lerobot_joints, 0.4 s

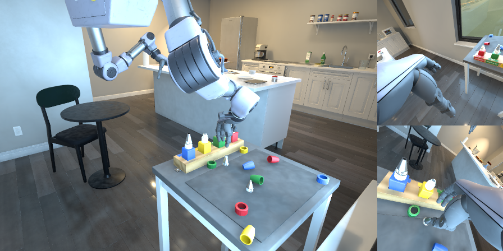R joints -36 37 115 62 -49 -56, 241 -324 966, 1 1 -100, 56 83 1, 39, tips 15 20 124, 23 74 126, 5 74 126, -11 40 66, -27 38 59. L joints 9 12 114 48 -95 -16, 460 194 1146, -18 -26 -95, -77 64 -3, 96, tips 15 12 123, 26 -105 124, 5 -106 125, -16 -106 122, -40 -102 103. Torso joints 713. Base. Camera -470 -720 1347, 72 59 -37, 63 -77 1
{"right_j1.pos": -36.2, "right_j2.pos": 37.1, "right_j3.pos": 115.4, "right_j4.pos": 61.8, "right_j5.pos": -49.3, "right_j6.pos": -56.0, "right_grip.pos": 40, "right_thumb_x.pos": 14.7, "right_thumb_y.pos": 20.1, "right_thumb_z.pos": 124.2, "right_index_x.pos": 22.9, "right_index_y.pos": 73.7, "right_index_z.pos": 125.6, "right_middle_x.pos": 5.0, "right_middle_y.pos": 73.8, "right_middle_z.pos": 125.5, "right_ring_x.pos": -11.3, "right_ring_y.pos": 40.4, "right_ring_z.pos": 66.1, "right_little_x.pos": -27.1, "right_little_y.pos": 37.7, "right_little_z.pos": 59.4, "left_j1.pos": 9.4, "left_j2.pos": 12.0, "left_j3.pos": 114.2, "left_j4.pos": 48.4, "left_j5.pos": -94.8, "left_j6.pos": -16.3, "left_grip.pos": 100, "left_thumb_x.pos": 15.0, "left_thumb_y.pos": 12.0, "left_thumb_z.pos": 123.1, "left_index_x.pos": 25.9, "left_index_y.pos": -105.4, "left_index_z.pos": 124.4, "left_middle_x.pos": 5.0, "left_middle_y.pos": -106.2, "left_middle_z.pos": 125.3, "left_ring_x.pos": -16.1, "left_ring_y.pos": -106.3, "left_ring_z.pos": 121.7, "left_little_x.pos": -39.7, "left_little_y.pos": -102.0, "left_little_z.pos": 103.2, "t1.pos": 712.9, "forward.pos": 0.0, "left.pos": 0.0, "turn_left.pos": 0.0}

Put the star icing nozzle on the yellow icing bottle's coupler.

{"right_j1.pos": -31.8, "right_j2.pos": 30.5, "right_j3.pos": 105.8, "right_j4.pos": 59.3, "right_j5.pos": -46.5, "right_j6.pos": -56.7, "right_grip.pos": 40, "right_thumb_x.pos": 14.7, "right_thumb_y.pos": 19.4, "right_thumb_z.pos": 124.5, "right_index_x.pos": 22.7, "right_index_y.pos": 73.5, "right_index_z.pos": 125.7, "right_middle_x.pos": 5.0, "right_middle_y.pos": 73.8, "right_middle_z.pos": 125.5, "right_ring_x.pos": -11.4, "right_ring_y.pos": 40.3, "right_ring_z.pos": 66.2, "right_little_x.pos": -27.1, "right_little_y.pos": 37.7, "right_little_z.pos": 59.5, "left_j1.pos": 9.5, "left_j2.pos": 11.9, "left_j3.pos": 114.2, "left_j4.pos": 48.4, "left_j5.pos": -94.8, "left_j6.pos": -16.3, "left_grip.pos": 100, "left_thumb_x.pos": 15.0, "left_thumb_y.pos": 12.0, "left_thumb_z.pos": 123.1, "left_index_x.pos": 25.9, "left_index_y.pos": -105.4, "left_index_z.pos": 124.4, "left_middle_x.pos": 5.0, "left_middle_y.pos": -106.2, "left_middle_z.pos": 125.3, "left_ring_x.pos": -16.1, "left_ring_y.pos": -106.3, "left_ring_z.pos": 121.7, "left_little_x.pos": -39.7, "left_little_y.pos": -102.0, "left_little_z.pos": 103.2, "t1.pos": 713.0, "forward.pos": 0.1, "left.pos": 0.1, "turn_left.pos": 0.0}
